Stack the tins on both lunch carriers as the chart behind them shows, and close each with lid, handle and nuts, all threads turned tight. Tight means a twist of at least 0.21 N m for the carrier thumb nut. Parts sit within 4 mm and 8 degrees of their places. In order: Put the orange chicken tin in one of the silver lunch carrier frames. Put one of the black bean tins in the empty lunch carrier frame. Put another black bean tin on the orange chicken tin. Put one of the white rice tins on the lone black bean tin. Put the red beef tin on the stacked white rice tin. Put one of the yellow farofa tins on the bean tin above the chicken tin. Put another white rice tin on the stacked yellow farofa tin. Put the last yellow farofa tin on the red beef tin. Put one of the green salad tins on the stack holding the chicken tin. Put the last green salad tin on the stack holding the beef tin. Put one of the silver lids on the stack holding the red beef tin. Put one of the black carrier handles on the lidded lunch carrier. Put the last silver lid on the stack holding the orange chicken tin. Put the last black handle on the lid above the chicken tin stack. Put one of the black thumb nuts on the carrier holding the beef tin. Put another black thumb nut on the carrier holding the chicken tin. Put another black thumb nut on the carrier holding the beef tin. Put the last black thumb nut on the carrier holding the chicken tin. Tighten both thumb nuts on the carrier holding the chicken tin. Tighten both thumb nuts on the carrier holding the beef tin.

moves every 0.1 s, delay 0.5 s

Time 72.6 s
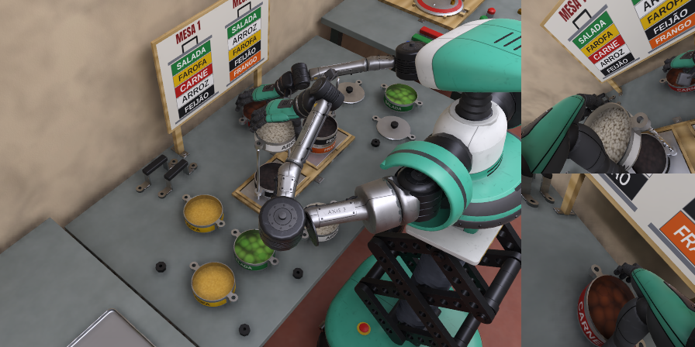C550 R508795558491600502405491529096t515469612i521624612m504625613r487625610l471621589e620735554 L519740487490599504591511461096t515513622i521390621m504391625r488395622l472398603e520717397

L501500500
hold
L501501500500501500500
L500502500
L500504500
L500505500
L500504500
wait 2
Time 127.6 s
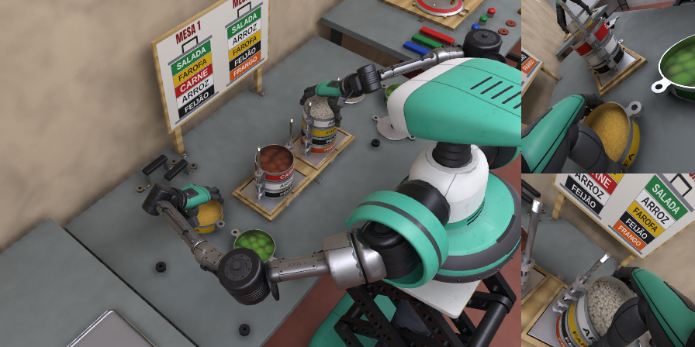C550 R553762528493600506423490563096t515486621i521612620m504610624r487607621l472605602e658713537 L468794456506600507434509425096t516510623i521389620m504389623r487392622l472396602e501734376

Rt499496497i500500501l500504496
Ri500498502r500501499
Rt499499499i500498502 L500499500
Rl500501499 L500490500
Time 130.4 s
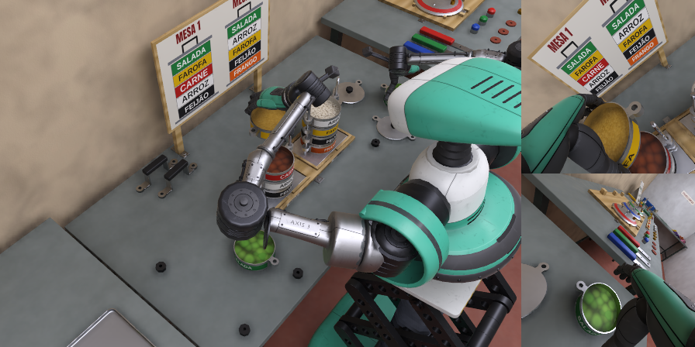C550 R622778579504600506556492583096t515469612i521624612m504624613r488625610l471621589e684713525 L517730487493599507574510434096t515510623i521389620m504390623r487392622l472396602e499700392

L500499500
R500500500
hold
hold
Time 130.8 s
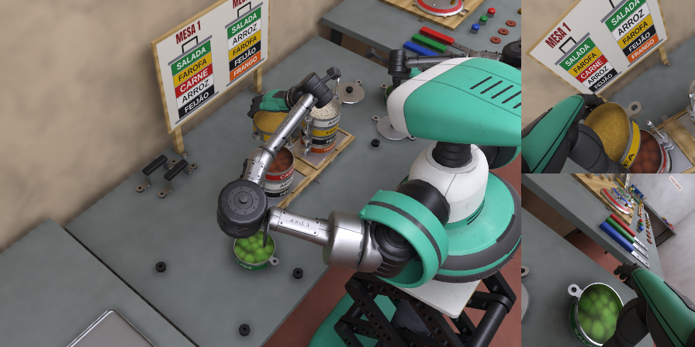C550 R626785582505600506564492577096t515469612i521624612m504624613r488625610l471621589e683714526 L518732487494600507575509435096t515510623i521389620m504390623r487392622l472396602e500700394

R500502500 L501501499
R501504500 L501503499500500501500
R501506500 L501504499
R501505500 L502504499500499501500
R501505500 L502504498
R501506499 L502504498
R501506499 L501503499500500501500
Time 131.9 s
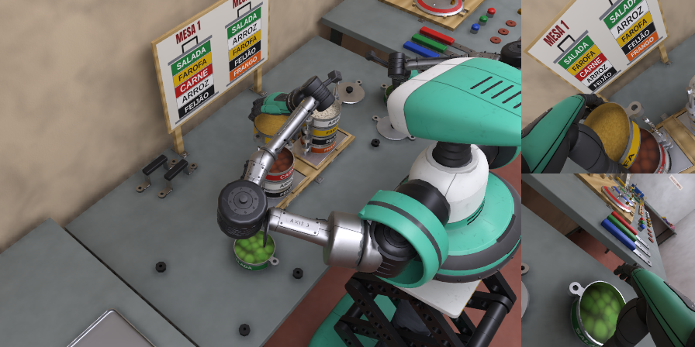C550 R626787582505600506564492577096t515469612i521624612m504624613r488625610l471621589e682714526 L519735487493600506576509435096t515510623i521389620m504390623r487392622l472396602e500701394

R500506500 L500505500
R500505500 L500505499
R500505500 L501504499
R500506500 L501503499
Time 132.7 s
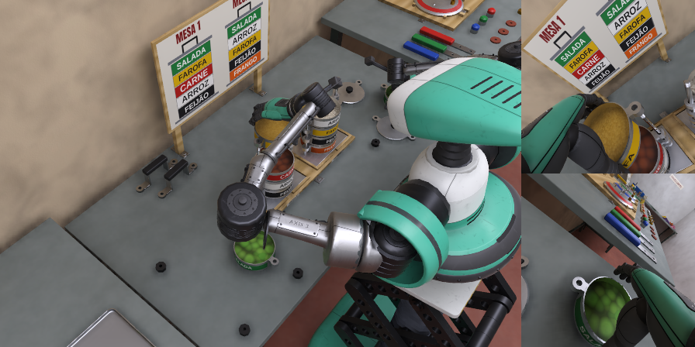C550 R626792582505600506564492577096t515469612i521624612m504624613r488625610l471621589e681715527 L519739487492599506576510435096t515510623i521389620m504390623r487392622l472396602e499703394

L500505499
hold
hold
hold
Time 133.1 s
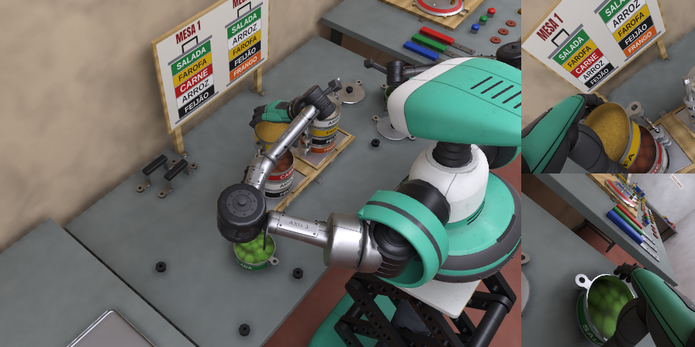C550 R626795582506600506564492576096t515469612i521624612m504624613r488625610l471621589e680716527 L519741487492599506576510435096t515510623i521389620m504390623r487392622l472396602e499704394

Rt500503502i500497502m500497502r500497502l501497503 L500508500
Rt500505503i500495504m500495504r500495504l501495505 L500518500
Rt500505503r500495504 L500531500
Ri500495504m500495504r500495504l500496504 L500536499
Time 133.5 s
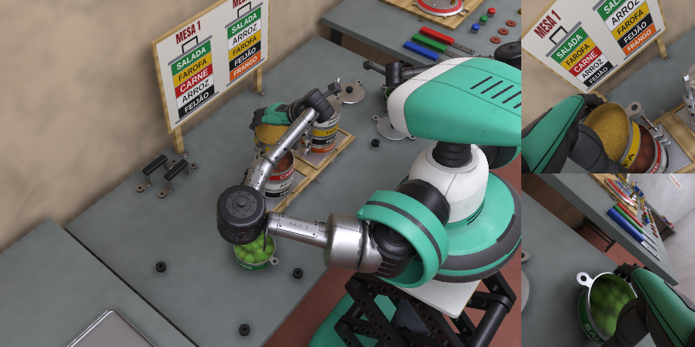C550 R626796582506600506564491576096t515469612i521624612m504624613r488625610l471621589e679716528 L519743486492599506576510435096t515510623i521389620m504390623r487392622l472396602e499705393

Ri500495504m500495504r500494504l500495504 L501533499
Rt500501501i500496502m500495503r500494504l500495504 L501522500e500508500
R500500500t500502502i500499500m500494503r500494503l500495504 L501513500e500503500
Rt500504502m500494503r500494503l500495504 L500507500
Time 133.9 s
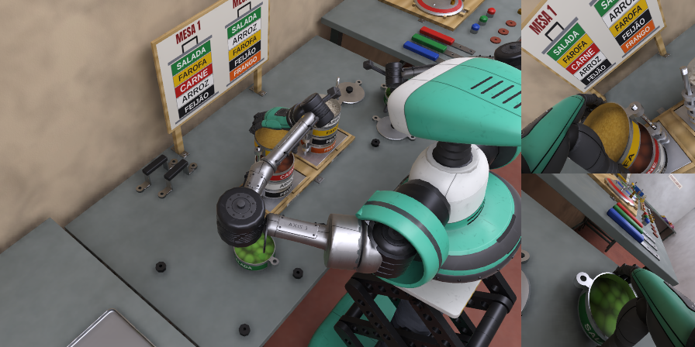C550 R626796582506600506564491576096t515472614i521620615m504621616r488621613l472617592e679716528 L519747487492599506576510435096t515510623i521389620m504390623r487392622l472396602e499707393

Rt500505503m500495503r500495503 L500503499
Rt500505502m500498501r500496503l500494504
Rt500504502m500501499r500495502l500494504
Rt500503502r500499500 L500500500
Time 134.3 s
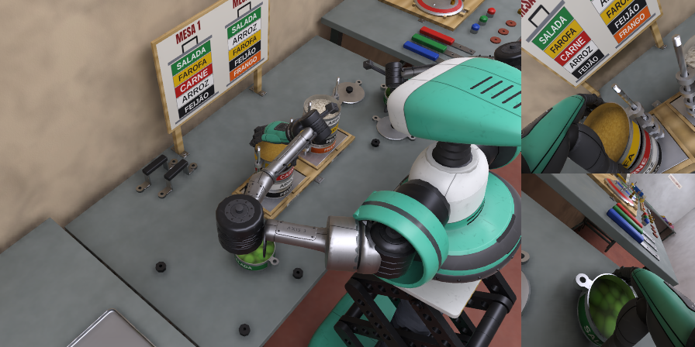C550 R626796582506600506564491576096t515475616i521616618m504615621r488614618l472611597e680716528 L519759487492599506576510435096t515510623i521389620m504390623r487392622l472396602e499712393

Rt500504502l500497502 Lt498489502m501508502r501505501
Rt500503501i500498501m500499501r500502499l500505497
Rt500509502i500495502m500496501r500499500
Rt500515503i500492503m500494501
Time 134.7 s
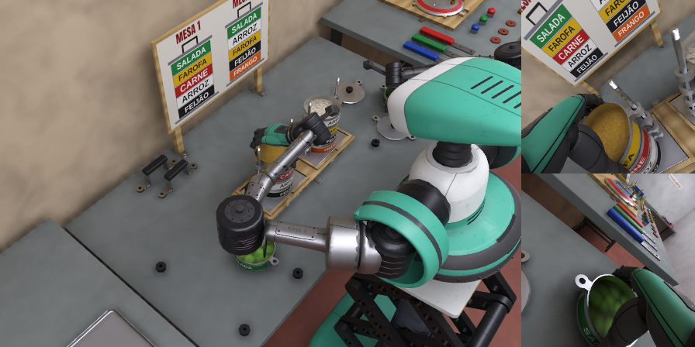C550 R626796582506600506564491576096t515481619i521617617m504610623r488609621l472605602e679716528 L519761486492599506576510435096t515510623i521389620m504390623r487392622l472396602e499713393

Rt500514503r500498501
Ri500494503m500493502r500497501l500499500
Rt499509502r500496501
Lt499495501i500503501m500504501r500503501
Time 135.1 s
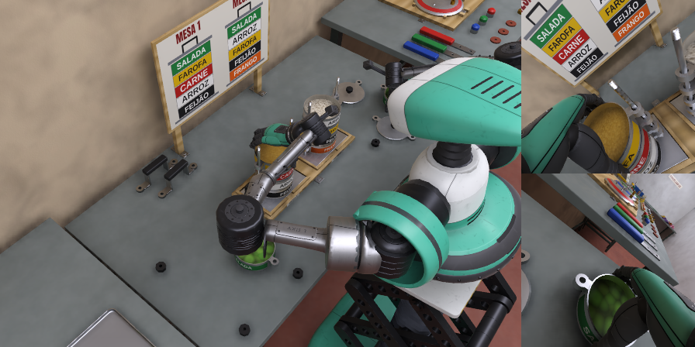C550 R626796582506600506564491576096t515484621i521616618m504611623r488609620l472604603e679716528 L519761487492599506576510435096t515510623i521389620m504390623r487392621l472396602e499713393

Lt500499500i500500501m500500501r500500501
Rm501494501r501498501 Lt500501500i500499499m500499499r500499499l500499499
Lt500502500i500499499m500499499r500499499l500498499
Lt500502500i500499498m500498498r500498498l500497498
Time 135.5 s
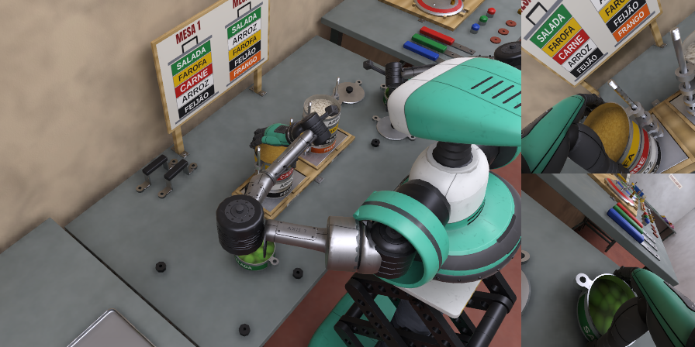C550 R626796582506600506564491576096t516490622i521613619m503610623r487609621l472605601e679716528 L519761487492599506576510435096t515510623i521389620m504390623r487392621l472396602e499713393

Lt500501500i500497498m500497498r500497498l500497498
L500500500t500507497i500490493m500492494r500492495l501495496
Rt498510502i499494502r500496501 Lt500515491i500485489m500489491r501492494l500489491
Lt500519487m500489491r501490493l498486487
Lt500511492r500492494
Lt499503497m500499499l498494494
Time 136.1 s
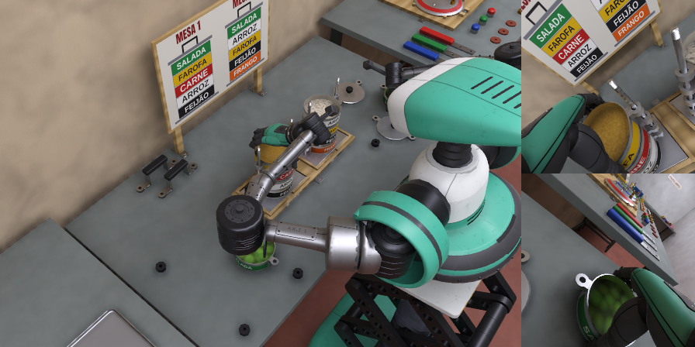C550 R626796582506600507564491576096t516490622i522613619m504610623r488608621l472605601e679716528 L519761486492599506576510435096t515514622i521387619m504387622r487390620l472393601e499713393

Lm500502502
Lt500499501i500501502
Li500503503
Li500504503
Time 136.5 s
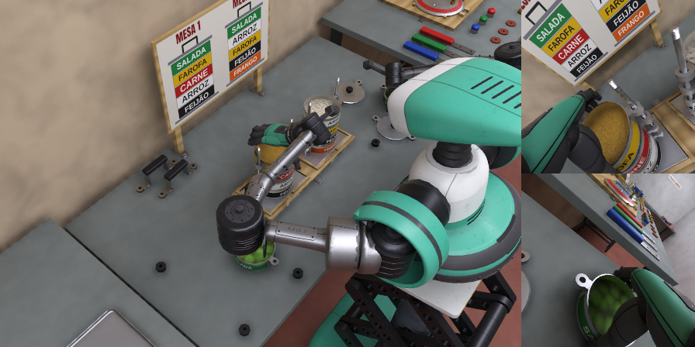C550 R626796582506600507564491576096t516490622i521613619m504610623r487608621l472605601e679716528 L519761486492599506576510435096t516528615i521373609m504376613r488381614l473386595e499713393

Li500504503
R501495500
R501485500
R495470496500496501500 L500495500i500501501
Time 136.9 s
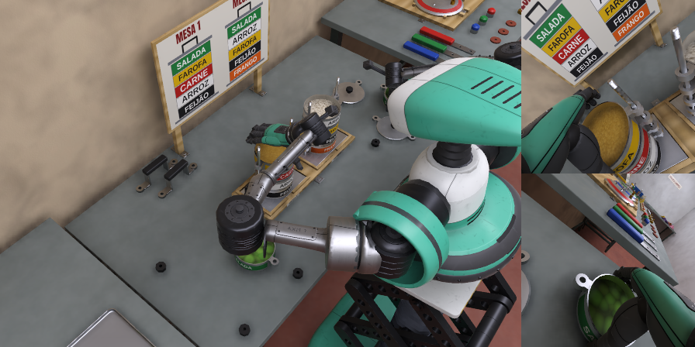C550 R626796582506600507564491576096t516490622i521613619m504610623r487608621l472605601e679716528 L519761486492599506576510435096t515531612i521371608m504375613r487375610l471382591e499713393

R486456489500489501500t497509502m500493501r501497501 L500486499
R477447482501482500500 L499471497500501500500
R471445478501477500500 L496455495500503500500
R468447476500475500500 L489448488500508500500e498478477
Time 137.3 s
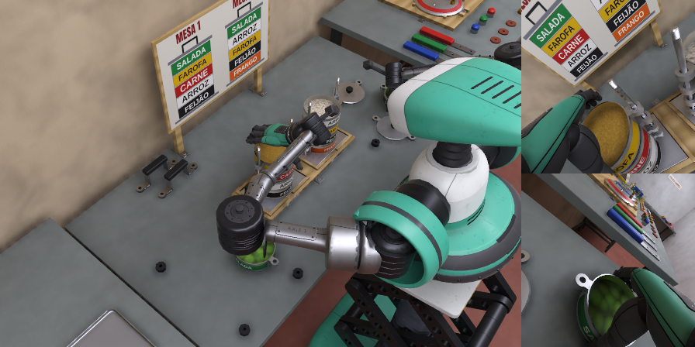C550 R626795582506600506564491576096t516490622i521613619m504610623r487608621l472605601e680716528 L519761486492599506576510435096t515531612i521375611m504376614r487375610l471382591e499713393

R467449475499475499500 L479451477500515500500e497483455
R466449474500475499500 L470464466500521499500e499494436
R465448474500474500500 L465482459500526499500e505504427
R464450473500473500500 L465498457501528499500
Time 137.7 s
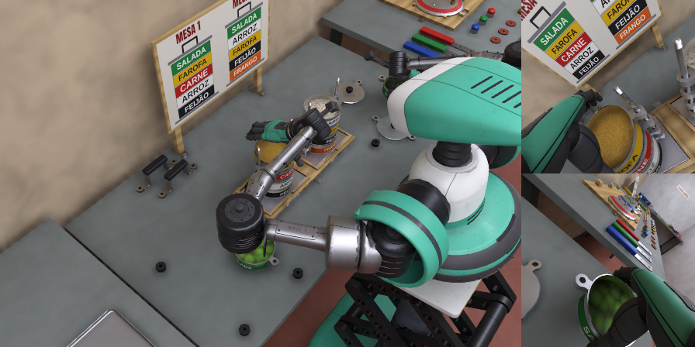C550 R622780578505600507554491584096t515489622i521612619m503610623r487608621l472605601e684713525 L519756486492600506575510435096t515531612i521376612m504376614r487375610l471382591e499711393

R462453472499473500500 L470508457501529500500
R460460470499473500500 L477517459500529500500
R456465468500472500500 L484522461500529500500
R453473465500472500500 L490529462500529500500
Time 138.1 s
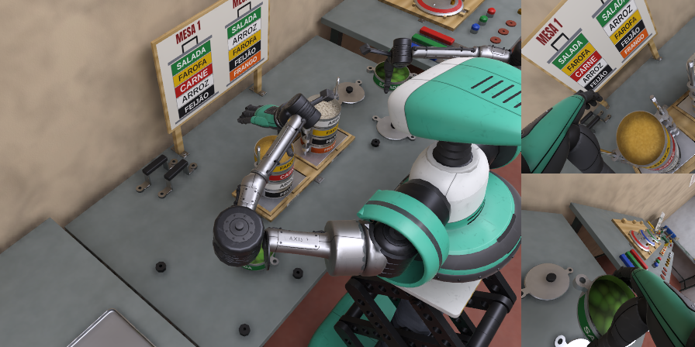C550 R608760569503600508522491597096t515489622i521612619m503610623r487608621l472605601e686711523 L512737478493600507562510422096t515531612i521376612m504376614r487375610l471382591e498705377

R450480463500472500500t499510502i499496502r501496501 L496535463500529500500
R448487462499473500500e465496517 L501540464500530500500
R447493462499474501500e463493514 L507544465500530500500
R451496465500476501500 L510547466500530500500
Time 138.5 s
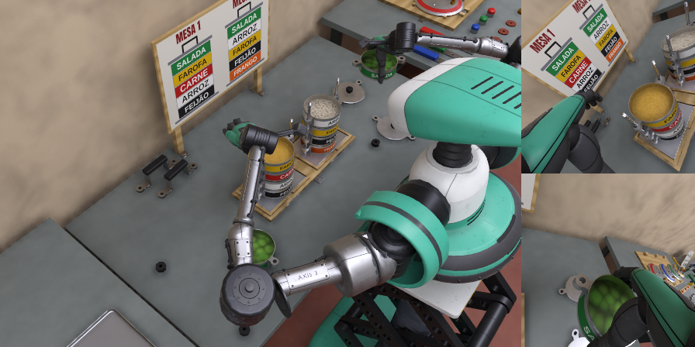C550 R593741557500600508485492598096t515489622i521612619m503610623r487608621l472605601e682710526 L500739461497600509528510404096t515531612i521376612m504376614r487375610l471382591e504709351

R457498468500479501500 L511547466500529500500
R468502476500484500500 L511547468499528500500
R480504486499490500500 L510541472500525501500
R491506494 L508533480500518501500
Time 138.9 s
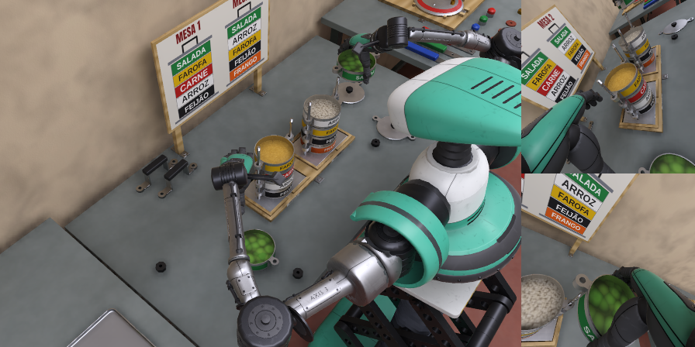C550 R573732543497600508448492585096t515490622i521613619m503610623r487608621l472605601e669709533 L498753446501600509488509401096t515531612i521376612m504376614r487375610l471382591e511713337

R497506498500499501500 L505523489500510500500
R500503499 L502514496
R501501500t499508501i500494502m501493501
hold
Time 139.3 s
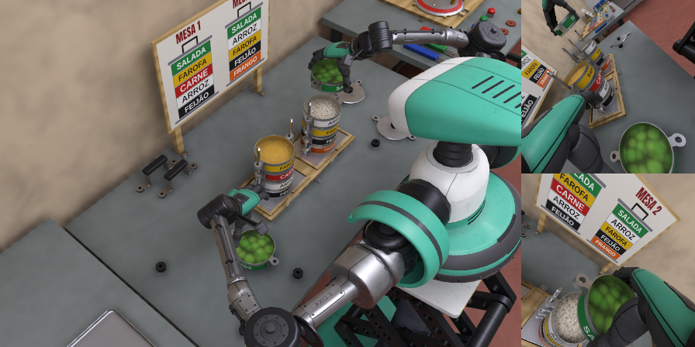C550 R555732530495600507426492566096t515490622i521614619m503610623r487608621l472605601e656707537 L502772433505600508450509414096t515531612i521376612m504376614r487375610l471382591e514714333

hold
hold
hold
hold
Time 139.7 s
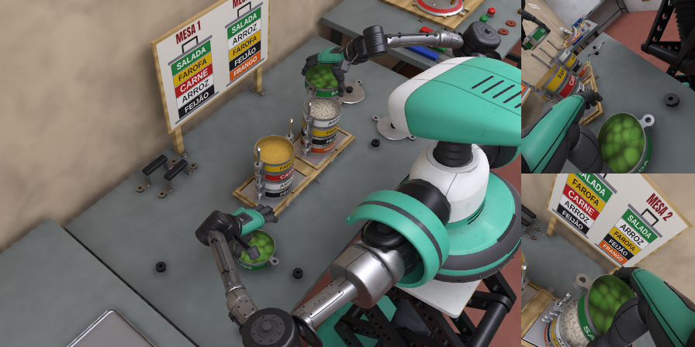C550 R553734528494600506423492563096t515490622i521614619m503610623r487608621l472605601e654708537 L505782427506600507436509424096t515531612i521376612m504376614r487375610l471382591e514716334

R501499500t497507501m501492501r501495502
hold
hold
Rr500493502
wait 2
R500500500 L500501500
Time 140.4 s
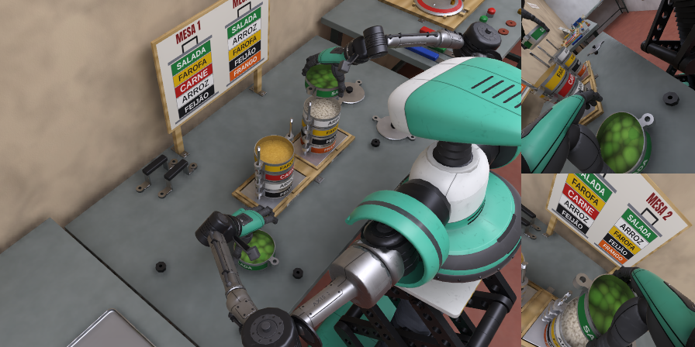C550 R553734528494600506423492564096t516491623i521613619m504610623r488608621l472605601e654708537 L504782427506600507436509424096t515531612i521376612m504376614r487375610l471382591e514716334

R501501500 L500503499
R501503499 L501505499
R501504499 L501506499
R501504499 L500506499
R501504499t496508502r501495502 L500506499
R501504499 L500506499
R501504499 L501506499500501501500
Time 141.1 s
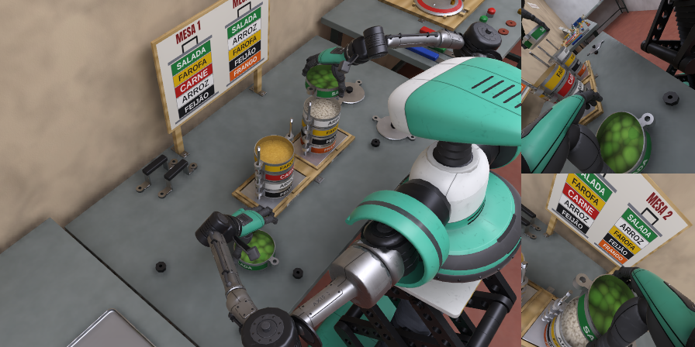C550 R553735528494600506423492563096t516490622i521613619m504610623r487607621l472605601e654708537 L504783427506600507436509424096t515531612i521376612m504376614r487375610l471382591e514716334

R501503499i499497501m500494501r501497501 L501505499
R500503499 L501505499
R500504500t499510501r501496501 L500506499
R500504500 L500506499
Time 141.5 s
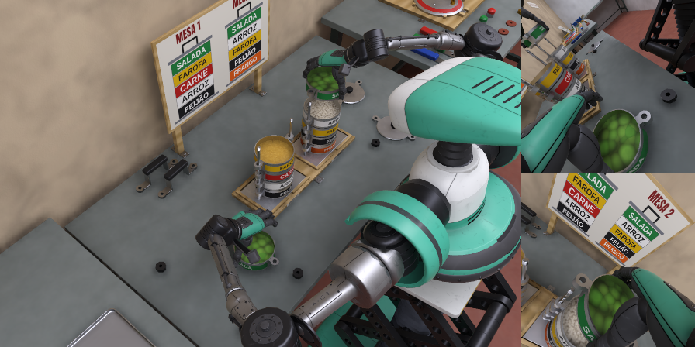C550 R553737528494600506423492564096t515489622i521612619m504609623r487607621l472605601e655709537 L504785427506600507436509424096t515531612i521376612m504376614r487375610l471382591e514717334

R500504500 L500506500
R500504499t498506501i500495502m501492501r501493502 L500506500
R501504499 L500506500
R501504500 L500506500
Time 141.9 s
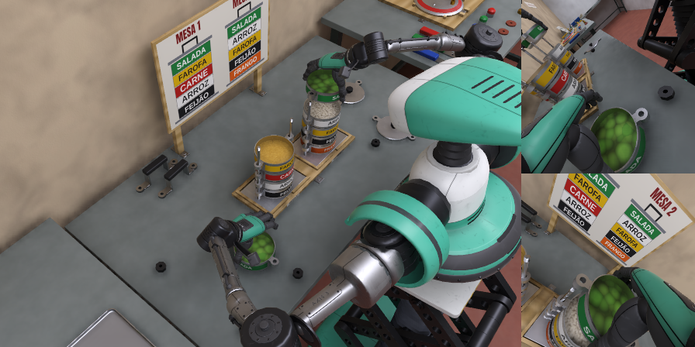C550 R554738528494600506423492563096t514488622i521612619m504610623r487608621l472605601e656710537 L505788427505600507435509424096t515531612i521376612m504376614r487375610l471382591e514717334

R500504500 L501506500
R500504500r501495501 L501506500
R500504499 L500506500
R500504500
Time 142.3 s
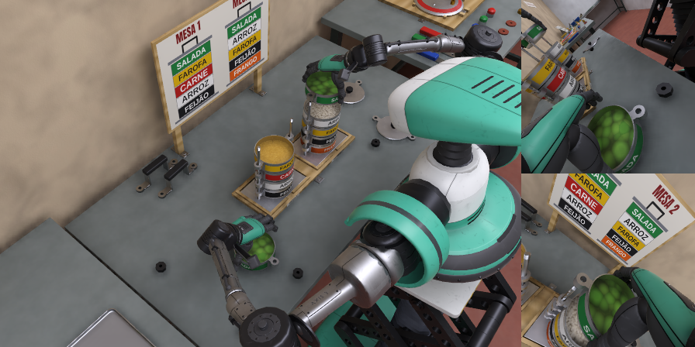C550 R553741528494600506423492563096t515491622i521613619m504610623r487609621l472605601e656710537 L504790426505600507435509424096t515531612i521376612m504376614r487375610l471382591e513718335

R500504500
R500503500
hold
L500500499
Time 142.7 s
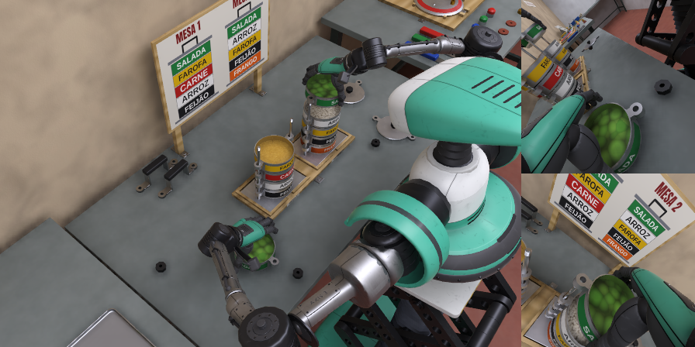C550 R554743528494600506423492563096t515490622i521613619m504610623r487608621l472605601e656711537 L505793427505600507435509424096t515531612i521376612m504376614r487375610l471382591e513719335

hold
hold
R501507500501500500500 Lt500496502i500504503m500504503r500504503l501504504
R501515500 Lt500495503i500505504m500505504r500505504l501505505
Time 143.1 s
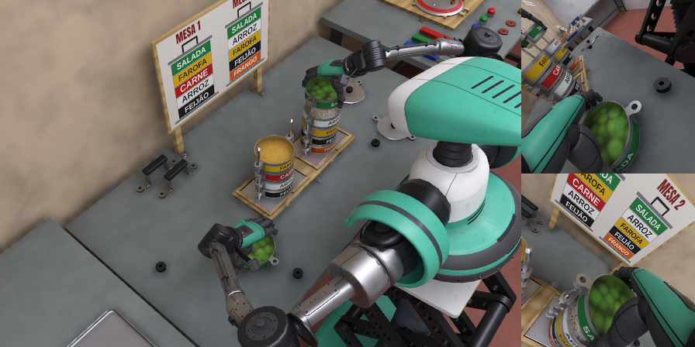C550 R553745528494600506423492563096t515490622i521613619m504610623r488607621l472605601e656712537 L504794427505600507435509424096t515531612i521376612m504376614r487375610l471382591e513719336

R501519499 Lt500495503i500505504m500505504r500505504l500505505
R500516499 Li500505504m500505504r500505504l500505504
R500511500 Lt500498501i500506504m500506504r500505503l500505504
R500507500 Lt500498501i500506504m500506503r500505503l500507505
R500503500 Lt500497502i500502501m500506503r500505503l500508505
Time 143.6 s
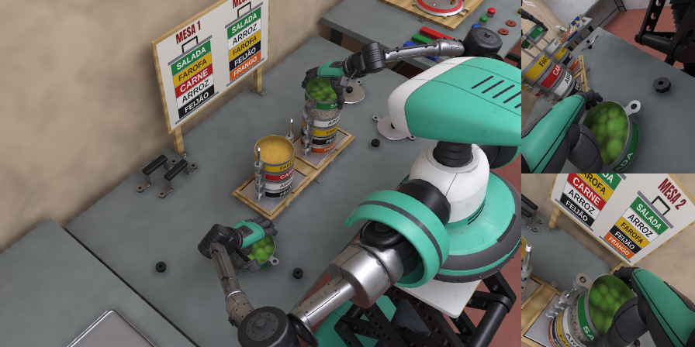C550 R554747528494600507423491563096t515490622i521613619m504610623r488607621l472605601e656712537 L504794426505600507435509424096t515529613i521378614m504378615r487378611l472384593e513719336

Lt500496502m500505503r500504503
L500500500t500495503m500504503r500505503
Rt499507502m500492502r501494502 Lt500496503m501500500r500505503
Lt500497502r500506502
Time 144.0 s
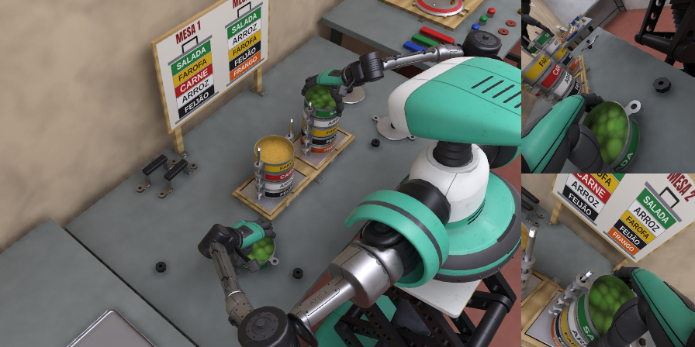C550 R554753528494600507423491563096t515490622i521613619m504610623r488608621l472605601e657714537 L504794426505600507435509424096t515524616i521384619m504385621r487384616l472392600e513719336

Lt500494503m500499499r500506501l500496498
Lt500493503r500505500
Lt500496501i500502500m500501500r500499500
Lt500490502i500505502m500503501
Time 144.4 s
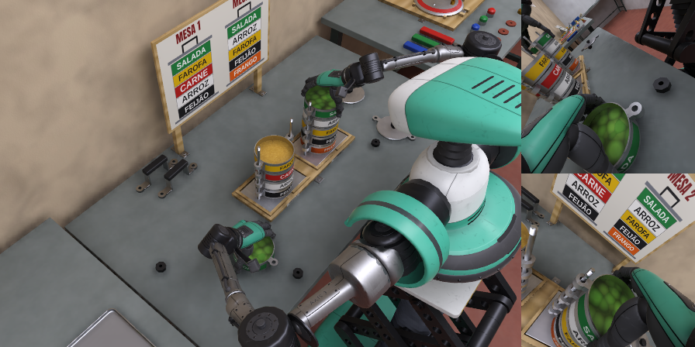C550 R554753528494600507423491563096t515490622i521613619m504610623r488608621l472605601e657714537 L505794426505600507435509424096t515520619i521386620m504390624r487390620l472399604e513719336

Lt500484503i500508503m500506501r501501501l500501500
Lt499484503i500508503m500507501r501504501
Lt499488503r501505501l500499500
Ll500497498
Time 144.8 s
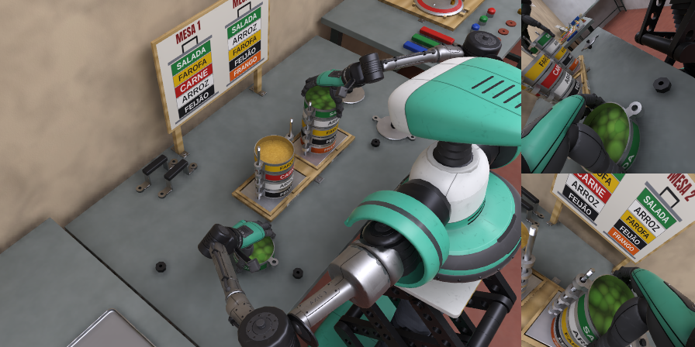C550 R554753528494600507423491563096t515488622i521612619m504609624r488607621l472605601e657714536 L504794426505600507435509424096t515517621i521386619m504389623r487394621l472395602e513719336

Rt499504501i500498501m500497501r500498501
Rt499500500i500500501m500500501r500500501 Lr500503501
Rt500499499i500501499m500501499r500501500l500501499
Rt500498499i500501499m500501499r500501499l500502499
Rt500498498i500501498m500502498r500501498l500503498
Rt500497498i500503498m500503498r500502498l500503498
Rt500491496i500510493m500510493r501508494l500510493
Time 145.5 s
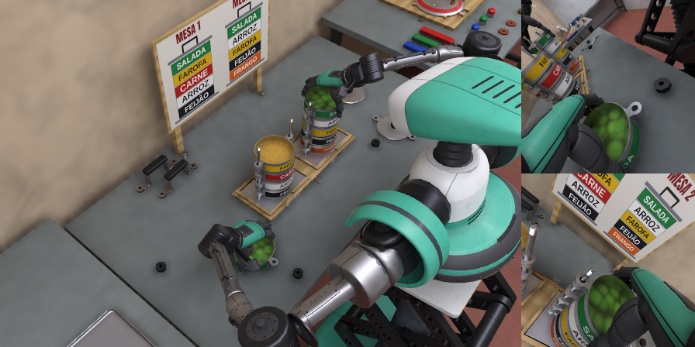C550 R554753528494600507423491563096t515488622i521612619m504610624r488607621l472605601e657714536 L505794426505600507435509424096t516511622i521390621m504390623r487393621l472394601e513719336

Rt501486493i500512491m500511491r501511492l500510492
Rt501488494i500509494m500509493l499509492
Rt498493496i500503499r500508495
Rt499497498i500498502
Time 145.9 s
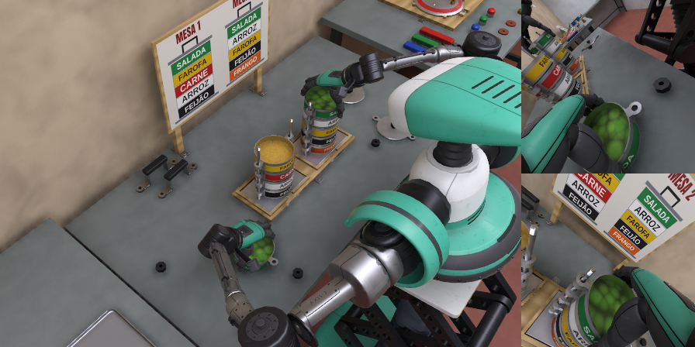C550 R554753528494600507423491563096t516485620i521615618m504612622r487610620l472608599e657714537 L504794426505600507435509424096t516511623i521390621m504390623r487393621l472394600e513719336

Ri500496503l500501499
L500495500
Ri500499501 L500485500i499506502m501507501r501505502
R500494500 L501469504500496500500
